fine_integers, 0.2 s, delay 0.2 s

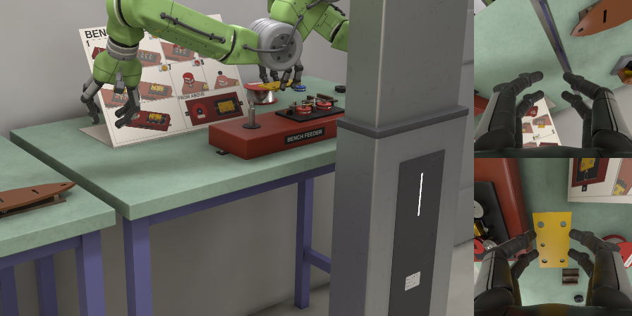R 405 -114 101, 0 -1 -100, 100 0 0, 50, tips 19 -33 146, 18 33 146, -18 33 146, -18 -33 146. L 243 481 151, 41 4 -91, 42 88 22, 30, tips 18 23 146, 18 -23 146, -18 -23 147, -18 23 147. Base. Camera -1075 1152 569, 75 -57 -33, -60 -80 0
40494,-11420,10081,22182,22161,-28,4953,1867,-3281,14584,1842,3272,14575,-1842,3289,14577,-1842,-3261,14585,24287,48062,15083,6546,26587,1879,3012,1846,2285,14612,1842,-2327,14619,-1842,-2303,14667,-1842,2302,14680,0,0,0

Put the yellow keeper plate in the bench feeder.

31269,-9163,11740,22248,22245,-41,3468,1866,-1994,14294,1842,1333,14126,-1842,1353,14129,-1842,-1309,14130,24280,48041,15103,6550,26587,1884,3004,1846,2293,14611,1842,-2262,14616,-1842,-2228,14622,-1842,2310,14686,11,6,0
